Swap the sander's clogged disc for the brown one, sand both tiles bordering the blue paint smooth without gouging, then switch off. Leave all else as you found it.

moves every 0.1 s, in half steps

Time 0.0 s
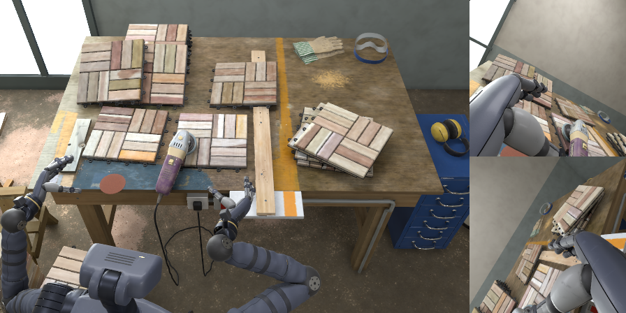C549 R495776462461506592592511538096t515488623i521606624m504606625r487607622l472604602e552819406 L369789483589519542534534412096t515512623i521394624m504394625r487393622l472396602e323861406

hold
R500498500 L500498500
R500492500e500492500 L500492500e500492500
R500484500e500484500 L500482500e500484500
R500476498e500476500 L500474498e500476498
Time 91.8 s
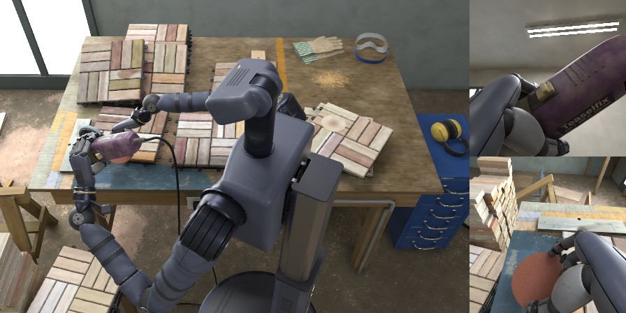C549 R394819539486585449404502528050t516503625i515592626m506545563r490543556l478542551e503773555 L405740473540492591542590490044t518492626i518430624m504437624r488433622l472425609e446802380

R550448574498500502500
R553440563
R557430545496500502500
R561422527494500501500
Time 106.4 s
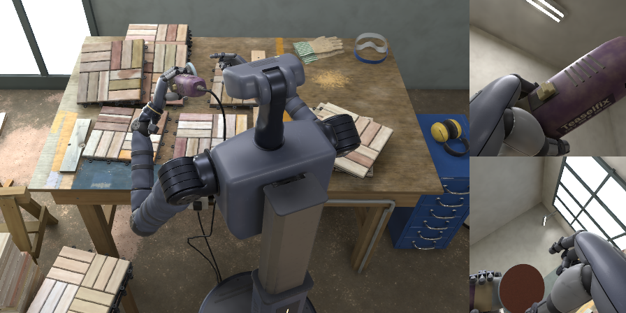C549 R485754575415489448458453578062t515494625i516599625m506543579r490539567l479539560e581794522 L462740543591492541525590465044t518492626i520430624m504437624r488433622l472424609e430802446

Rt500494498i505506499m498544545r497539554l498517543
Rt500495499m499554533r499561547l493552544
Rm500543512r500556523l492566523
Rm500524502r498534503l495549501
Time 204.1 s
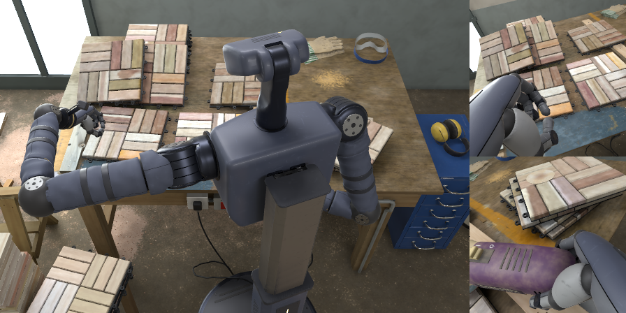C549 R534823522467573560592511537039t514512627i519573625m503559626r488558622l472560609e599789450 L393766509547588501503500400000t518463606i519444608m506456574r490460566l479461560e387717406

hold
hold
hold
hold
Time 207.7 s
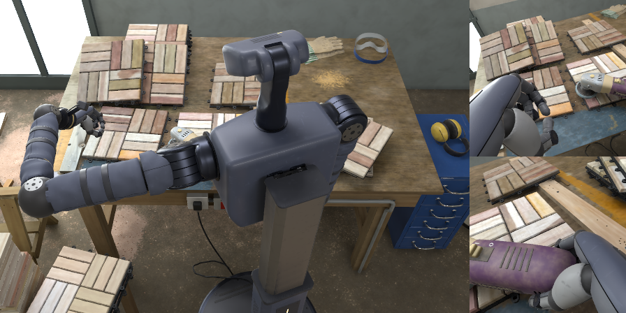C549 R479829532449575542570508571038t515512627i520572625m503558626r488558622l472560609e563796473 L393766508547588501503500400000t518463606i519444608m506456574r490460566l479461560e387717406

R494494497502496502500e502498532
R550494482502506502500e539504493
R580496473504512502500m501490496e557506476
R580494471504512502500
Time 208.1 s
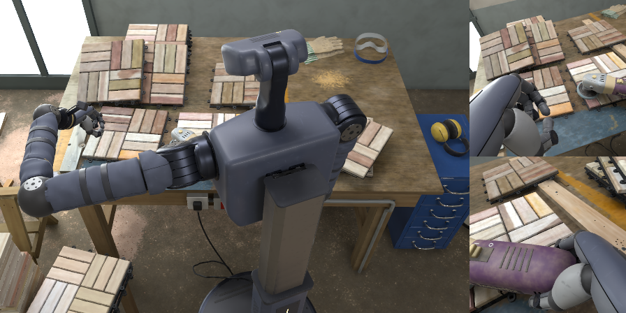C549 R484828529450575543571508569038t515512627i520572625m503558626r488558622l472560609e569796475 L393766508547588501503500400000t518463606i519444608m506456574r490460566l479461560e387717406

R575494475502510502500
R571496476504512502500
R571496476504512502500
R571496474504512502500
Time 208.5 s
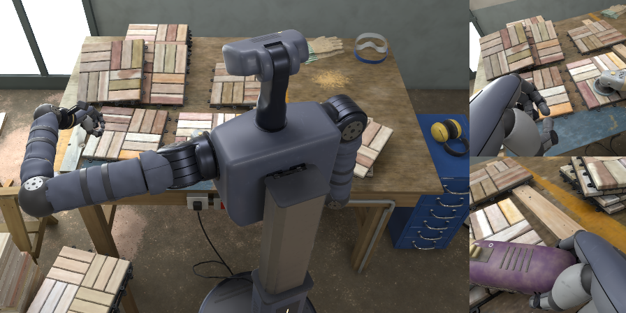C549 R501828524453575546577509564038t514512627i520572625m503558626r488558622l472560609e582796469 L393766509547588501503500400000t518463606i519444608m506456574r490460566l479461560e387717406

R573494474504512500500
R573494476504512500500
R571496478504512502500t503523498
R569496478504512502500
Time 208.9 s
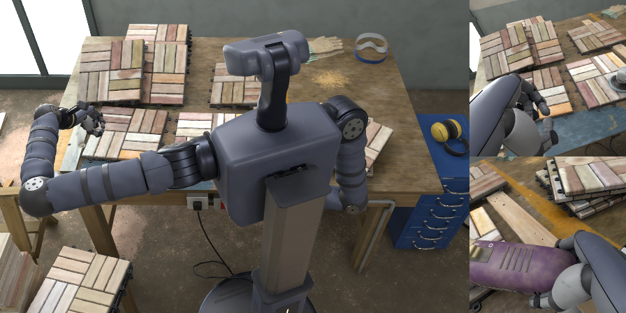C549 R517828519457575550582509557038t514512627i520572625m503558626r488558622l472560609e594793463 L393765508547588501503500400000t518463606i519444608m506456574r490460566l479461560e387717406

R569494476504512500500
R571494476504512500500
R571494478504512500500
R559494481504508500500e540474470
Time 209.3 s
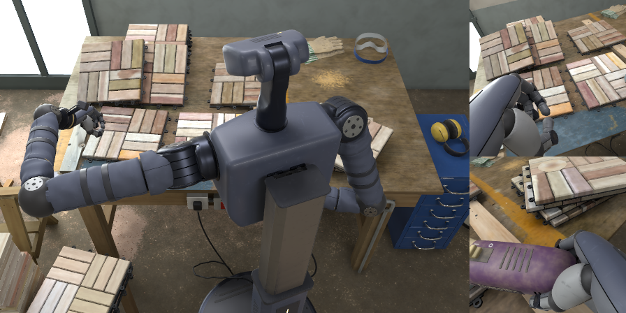C549 R532828515461575554586509549038t514512627i520572625m503558626r488558622l472560609e606788457 L393766508547588501503500400000t518463606i519444608m506456574r490460566l479461560e387717406

R511496491504500502500e503490470
R462496502504490502500
R434494510506486501500
R430494512506486501500
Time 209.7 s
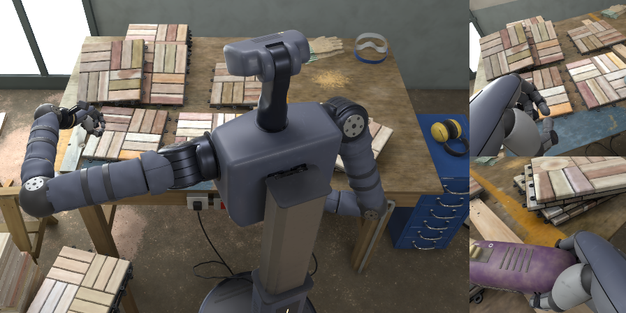C549 R528828515459575552584509553038t514512627i520572625m503558626r488558622l472560609e603788454 L393765508547588501503500400000t518463606i519444608m506456574r490460566l479461560e387717406

R432494510504484500500
R437494509502484500500
R439494509504486502500e455516525
R434494510504486502500e459516540
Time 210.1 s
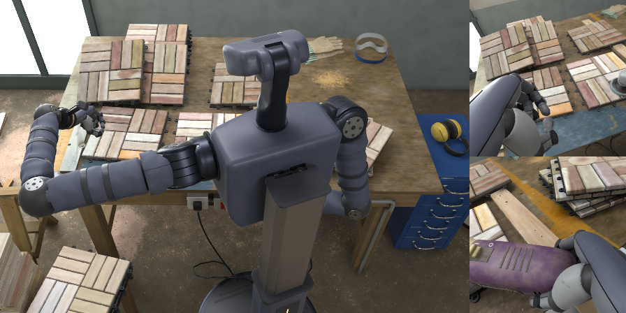C549 R513828517454575547578509562038t515512627i520572625m503558626r488558622l472560609e592793458 L393765508547588501503500400000t518463606i519444608m506456574r490460566l479461560e387717406

R432494512504484502500e457514539
R434494512504484500500e456512529
R434494512504484502500e453510525
R432496512504484502500e451508524
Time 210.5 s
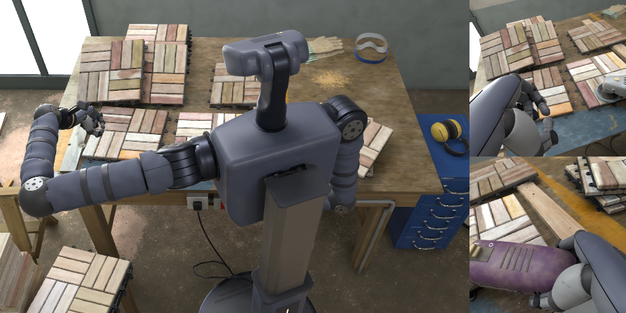C549 R498828520449575542570508571038t515512627i520572625m503558626r488558622l472560609e583796466 L393766508547588501503500400000t518463606i519444608m506456574r490460566l479461560e387717406

R432496514504486502500t504523499e449504524
R430494516502486502500e447502524
R430494516502486502500e447502526
R440494513504488502500
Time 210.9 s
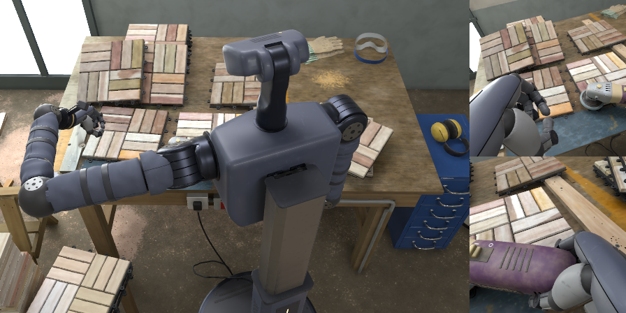C549 R482829523444575535561509579038t515511627i520572625m503558626r488558622l472560609e572796471 L393766508547588501503500400000t518463606i519444608m506456574r490460566l479461560e387717406

R494494497504496502500
R549494480504506502500
R580494471504512502500
R580494471502512504500
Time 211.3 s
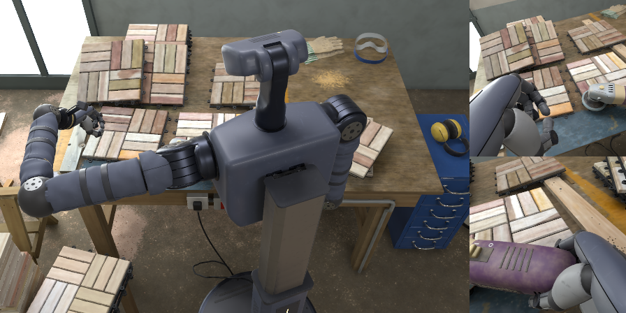C549 R487828520445575536562508578039t515511627i520572625m503558626r488558622l472560609e577796468 L393766508547588501503500400000t518463606i519444608m506456574r490460566l479461560e387717406

R577496475502514502500e557492476
R575496477504514502500e555488474
R575494477504514502500e555484460
R577494475504514502500
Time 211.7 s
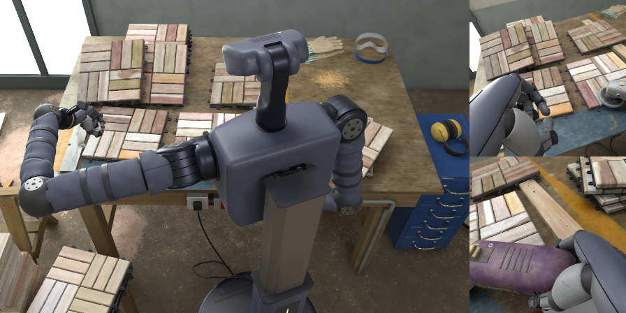C549 R504828515448575540568509573039t515511627i520572625m503558626r488558622l472560609e590794462 L393766509547588501503500400000t518463606i519444608m506456574r490460566l479461560e387717406

R577494475504514502500
R575494477504514502500
R573494476504514502500
R573494478504514502500
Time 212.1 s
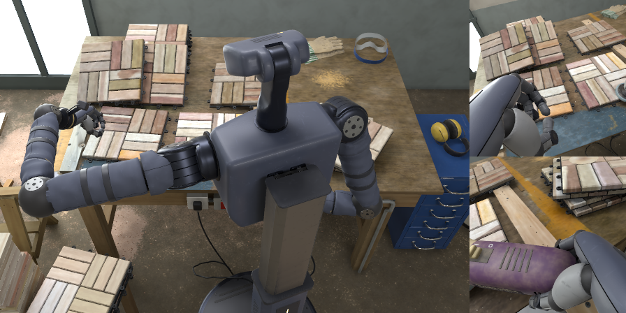C549 R520828510451575545574509566039t514511627i520572625m503558626r488558622l472560609e603789456 L393765508547588501503500400000t518463606i519444608m506456574r490460566l479461560e387717406

R571494476504512502500e550470488
R571494476504512500500t505523499m501491496
R571496476504514502500
R569492480504514502500
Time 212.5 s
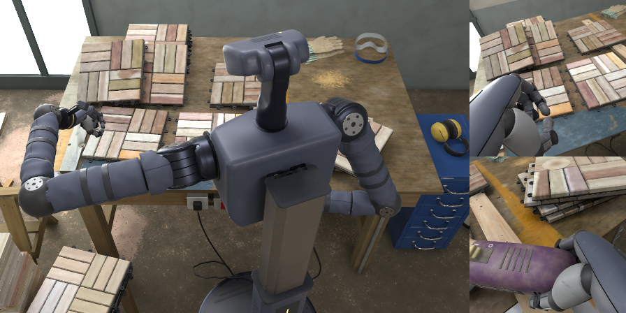C549 R536828505455575549580509560039t515511627i520572625m503558626r488558622l472560609e615782453 L393765508547588501503500400000t518463606i519444608m506456574r490460566l479461560e387717406

R542474487509508507500
R515458494513504510500
R498464498513502510500
Rt508523498m501489495
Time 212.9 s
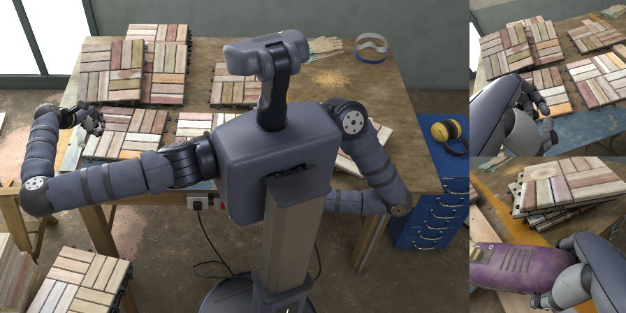C549 R542823504455572553582509557039t514512627i519573625m503559626r488558622l472560609e620778451 L393766509547588501503500400000t518463606i519444608m506456574r490460566l479461560e387717406

R500490496
hold
hold
hold
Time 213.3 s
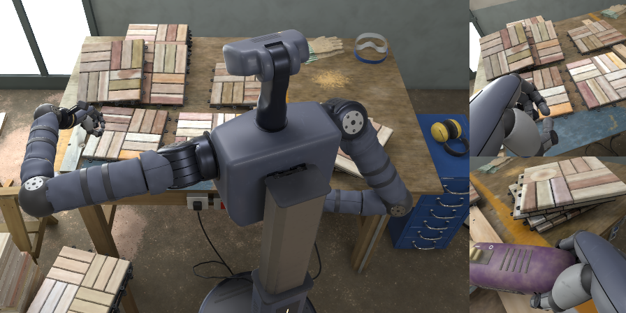C549 R541823504455572553582509557038t513512627i519573625m503558626r488558622l472560609e619778450 L393765509547588501503500400000t518463606i519444608m506456574r490460566l479461560e387717406

hold
hold
hold
hold
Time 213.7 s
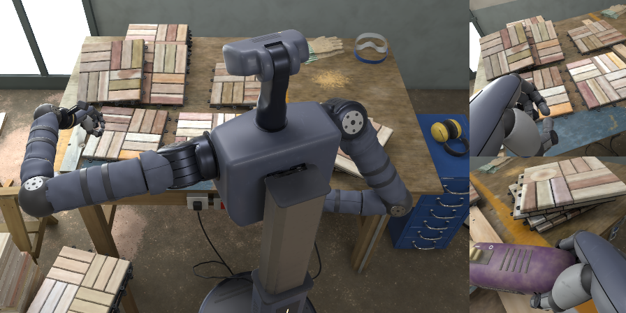C549 R541823504455572553582509557038t513512627i519573625m503558626r488558622l472560609e619778450 L393766508547588501503500400000t518463606i519444608m506456574r490460566l479461560e387717406

hold
hold
hold
Rt509522498i501480494m502490496
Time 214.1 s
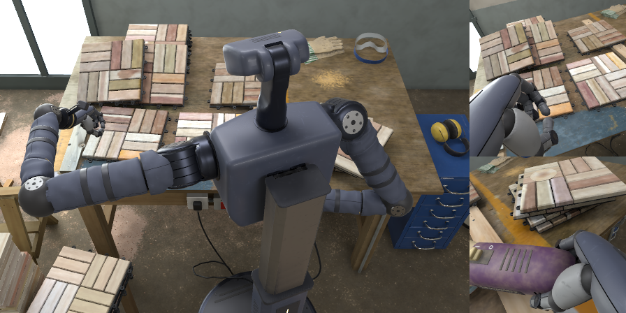C549 R541823504455572553582509557038t513512627i519573625m503558626r488558622l472560609e619778450 L393766509547588501503500400000t518463606i519444608m506456574r490460566l479461560e387717406

hold
R500490498
R500468498
R502442498e507494505
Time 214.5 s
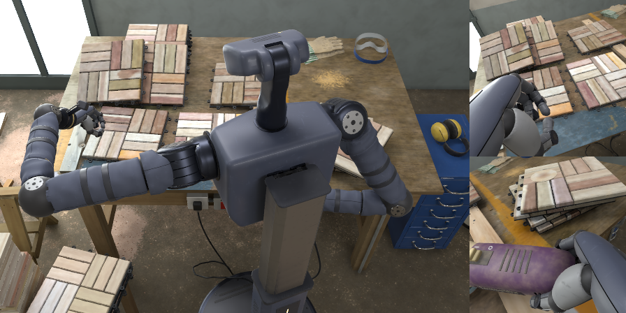C549 R541821504456572553582509557039t513512627i519572625m504558626r488558622l472560609e619777450 L393766509547588501503500400000t518463606i519444608m506456574r490460566l479461560e387717406

R502448498507500507500e507494507
Re504496502
R500492498
Rt510523499
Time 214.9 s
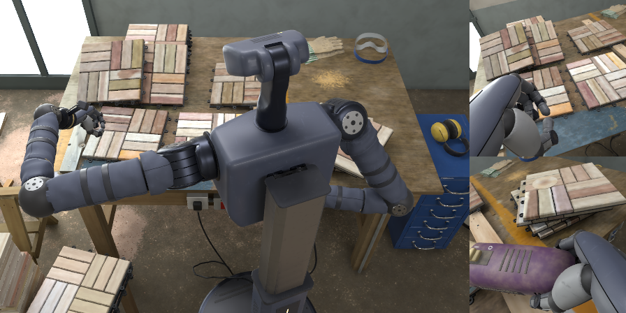C549 R541815504455572553582509557038t514512627i520572625m504558626r488558622l472560609e620777451 L393766509547588501503500400000t518463606i519444608m506456574r490460566l479461560e387717406

hold
hold
hold
hold
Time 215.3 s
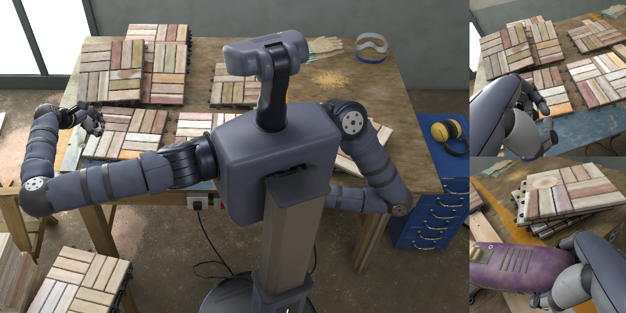C549 R541815504455572553582509557039t514512627i520573625m504559626r488558622l473561609e620777451 L393766508547588501503500400000t518463606i519444608m506456574r490460566l479461560e387717406

B500500502
B500500511
B500500524
L498500496 B500500536
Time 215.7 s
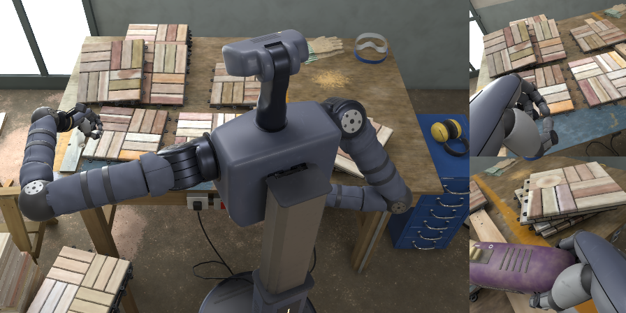C549 R539815504453572551580509560039t515512627i519573625m504559626r488558622l473561609e620777454 L391766504547588503506500400000t518463606i519444608m506456574r490460566l479461560e388717402

L499500494 B500500547
L499500494 B500500556
R498492498 B500500564
L500498496 B500500569
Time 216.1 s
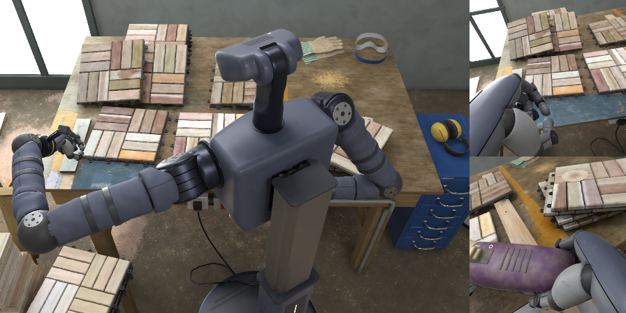C549 R527815506446572543569509572039t515512627i519573625m504559626r488558622l473561609e615777469 L381766480546588511523500403000t518463606i519444608m506456574r490460566l479461560e395717379

B500500573
R502492498507498509500 B500500575
B500500576
R502492498507500509500 B500500573
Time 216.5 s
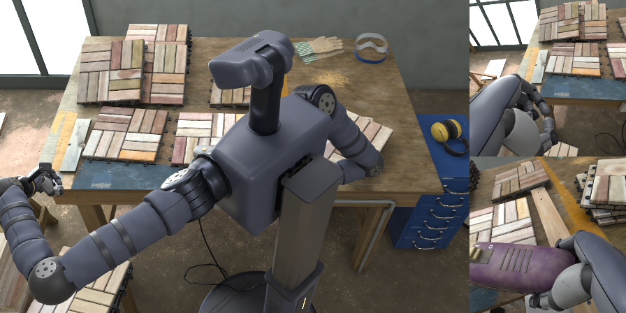C549 R510815504436572529550510586039t515512627i519573625m504559626r488558622l473561609e605777489 L374766446542588521544500410000t518463606i519444608m506456574r490460566l479461560e411717351

B500500569
B500500562
B500500554
Rt511523498m501490496 B500500545
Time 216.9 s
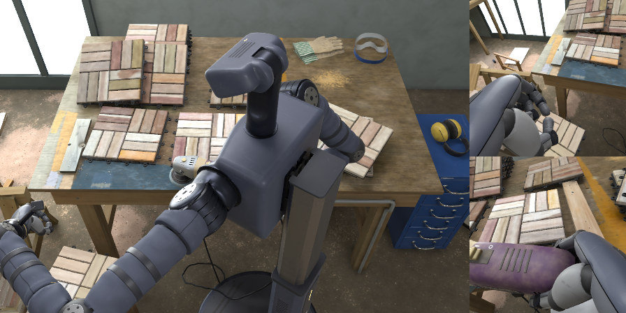C549 R497815500432571516532509594039t515512627i519573625m504559626r488558622l473561609e592777503 L375766417537588529561500421000t518463606i519444608m506456574r490460566l479461560e429717330

R504492500 B500500534
L502500502 B500500522
R504492500 B500500510
R504492500501502510500 L500498502
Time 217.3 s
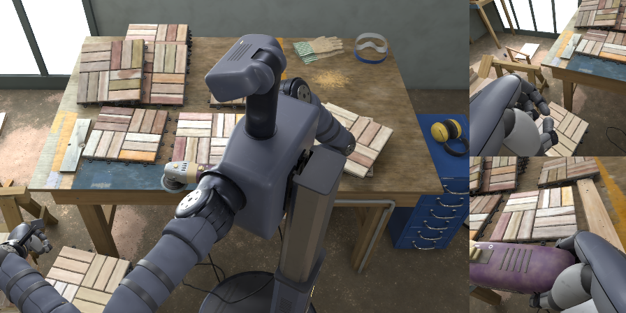C549 R492815498431571511525509596039t515512627i519573625m504559626r488558622l473561609e587777508 L376766406535588532567500425000t518463606i519444608m506456574r490460566l479461560e437717324

hold
hold
L502500498
hold
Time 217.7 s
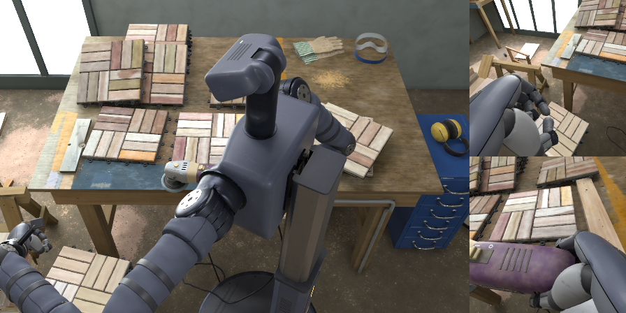C549 R493815498431571512526509596039t515512627i519573625m504559626r488558622l473561609e587777508 L376766406535588531567500425000t518463606i519444608m506456574r490460566l479461560e437717324

hold
hold
R504492498
hold
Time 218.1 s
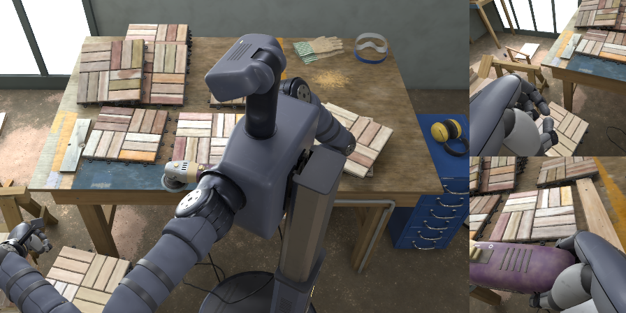C549 R493815498431571512526509596039t515512627i519573625m504559626r488558622l473561609e587777508 L376766406535588531566500425000t518463606i519444608m506456574r490460566l479461560e437717324

hold
hold
hold
hold
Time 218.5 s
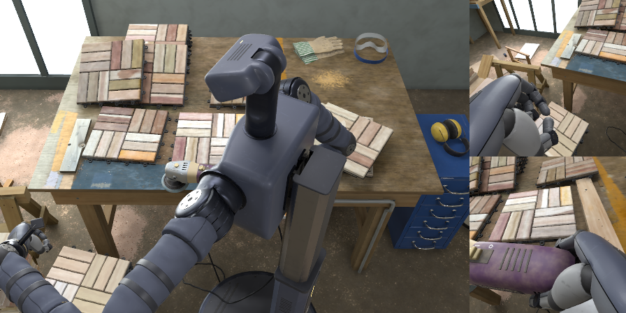C549 R493815498431571512526509596039t515512627i519573625m504559626r488558622l473561609e587777508 L376766406535588531566500425000t518463606i519444608m506456574r490460566l479461560e437717324

hold
hold
hold
hold
